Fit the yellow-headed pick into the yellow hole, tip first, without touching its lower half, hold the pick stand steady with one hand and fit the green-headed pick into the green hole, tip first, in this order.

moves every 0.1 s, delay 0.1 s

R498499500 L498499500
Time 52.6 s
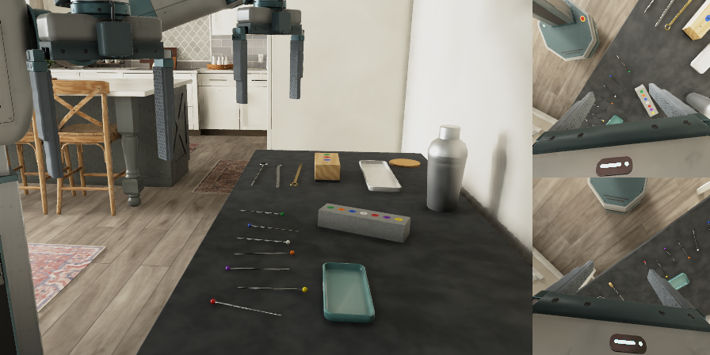C516 R452534390500600500578500563128e375485358 L500525489500600500577500563128e476460571

hold
L499499501
L501499502499499500500
L503500504499498500500
L504501505499497500500e500505503
R499499501 L505503506499496500500e499503503
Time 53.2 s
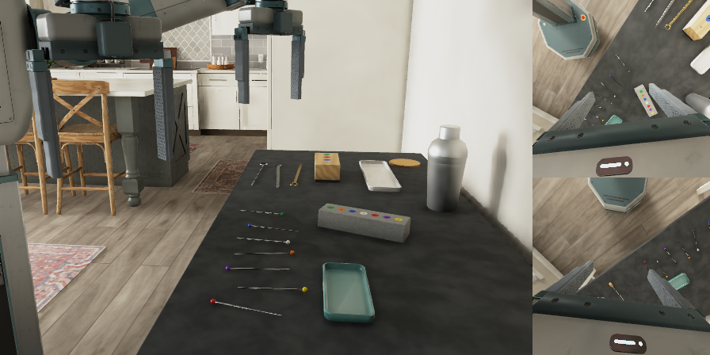C516 R452534390500600500578500563128e375485358 L501525490500600499577501564128e476461571

L507503507498496501500e499506504
L509504507498495501500e499509507
L510506508497495501500e500513506
L511508509497494501500
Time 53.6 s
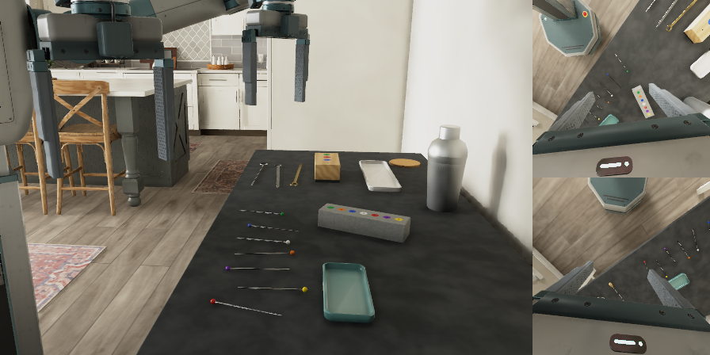C516 R452534390500600500578500563128e375485358 L504527492499600497573503568128e476464573

L512509510497494501500
L513510510497493502500
L514512509497493502500e502519505
L514514508497493502500e503521504
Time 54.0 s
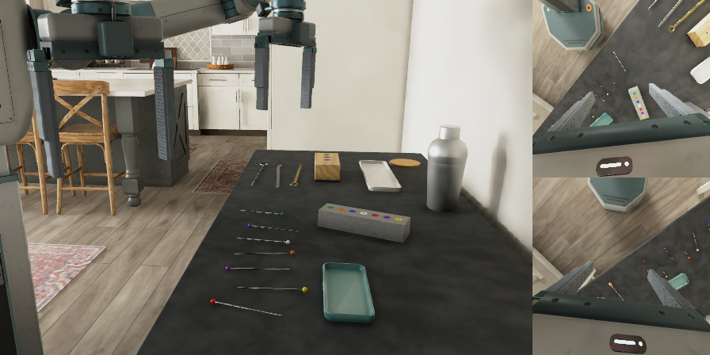C516 R452534390500600500578500563128e375485358 L509530495497600493569507572128e475469577

L514516508497493502500e504525503
L514517507497493503500e505526501
L514519505498493503500e506529500
L514520503498494503500e507529498
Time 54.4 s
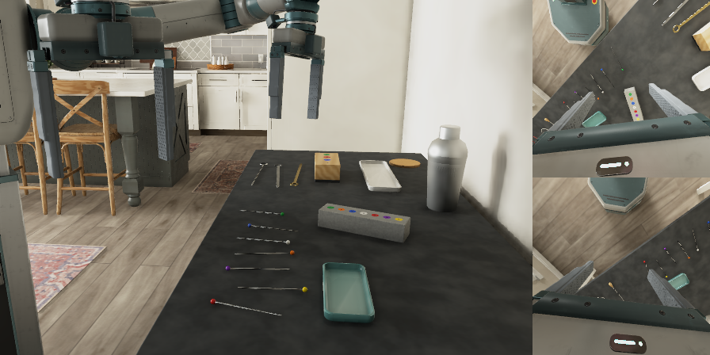C516 R452534390500600500578500563128e375485358 L515536497494599488561513578128e475476579

L514521500498494503500e508529496
L514522498498495503500e509529494
L514522496498495503500e511529491
R498499500 L513522493499496503500e511528488
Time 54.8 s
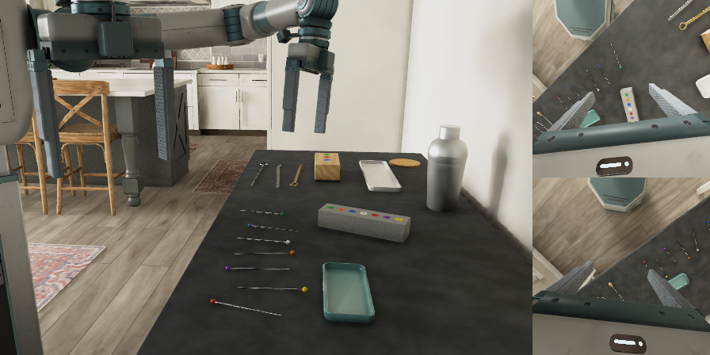C516 R452534390500600500578500563128e375485358 L520544497491598485555517582128e478484578

L513522491499496502500e513525485
L513521489500497502500e513525484
Re502500503 L512520487500497502500e513521482
Re502500503 L512518485e514519479
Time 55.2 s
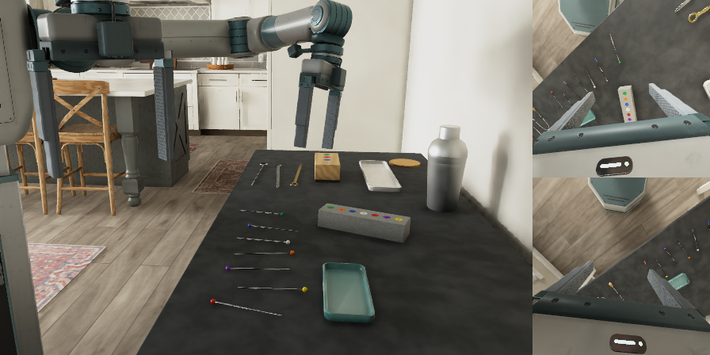C516 R452534390500600500578500563128e375485358 L525552494488598484551520584128e481492574

Re502500503 L513516484501498500500e514515478
L513513483502499500500e515513476
L513511483e514510476
L513509483503500499500e514505476
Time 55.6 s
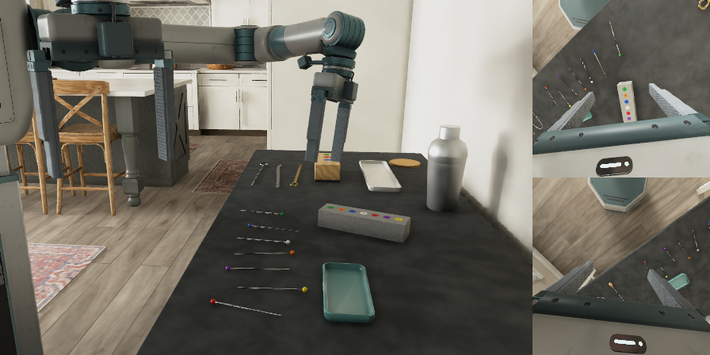C516 R452534390500600500577500563128e375485358 L530558489487598485549520585128e485498567

L514507483503499498500e513501476
L514503484503499497500e513500475
L514501485503500497500e512498476
L514499486504500497500e511497476
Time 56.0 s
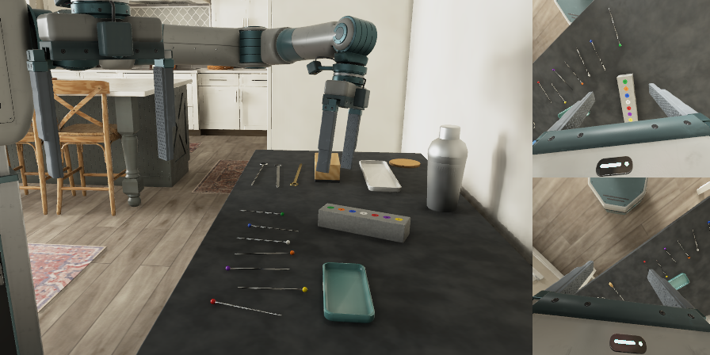C516 R452534390500600500578500563128e375484358 L535560483488599488548516586128e490499559

L514497487504500497500e511494476
L514495488504500496500e510493477
L514493490504500496500e509492479
L513492492504500496500e508492480
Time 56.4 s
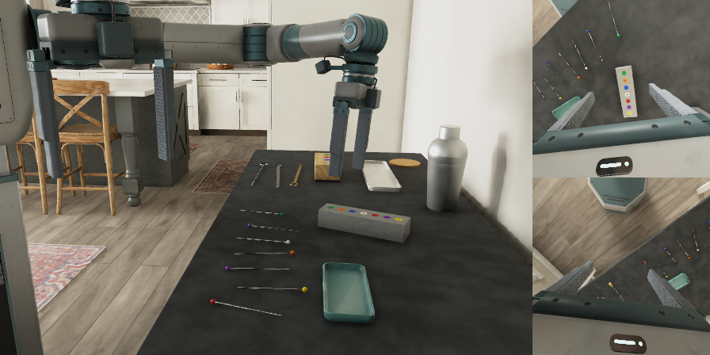C516 R452534390500600500578500563128e375484358 L541560479492599492549511587128e493497552

Re502499502 L513491494503500496500e506491482
L511491494503500496500e506490482
L510491495503499496500e504491486
L509491496503499497500e504493486
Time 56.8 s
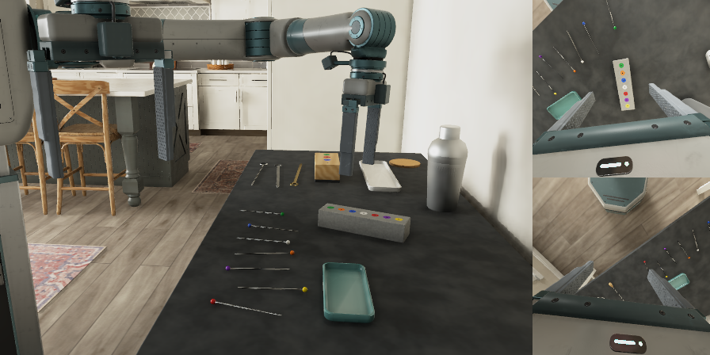C516 R452534390500600500577500563128e375484358 L545558476496600496549505587128e495494547

L508491497502499497500e504493487
L507492498502500497500e503492489
L505493499
L502495499501500498500
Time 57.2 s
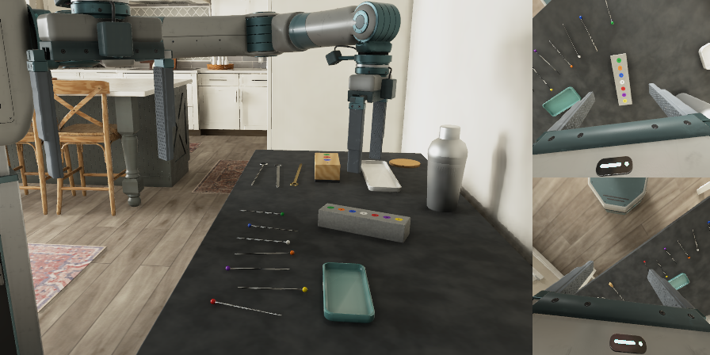C516 R452534390500600500578500563128e375484358 L548555475498600499548502587128e496491544

L501496500
hold
hold
hold
hold
